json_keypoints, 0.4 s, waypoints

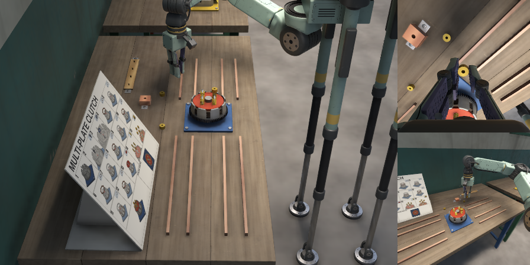R 649 105 108, 1 -1 -100, -72 -70 0, 16. Base. Camera 535 1714 1052, 2 -80 -60, -100 -2 -1
{"arm": {"points": [648.4, 106.4, 228.3, 662.2, 118.2, 108.3, 636.1, 92.7, 108.3]}, "base": [0.0, 0.0, 0.000]}

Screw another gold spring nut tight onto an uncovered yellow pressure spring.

{"arm": {"points": [597.6, 164.5, 248.3, 598.8, 179.0, 128.3, 597.0, 149.9, 128.3]}, "base": [0.5, -0.1, 0.000]}
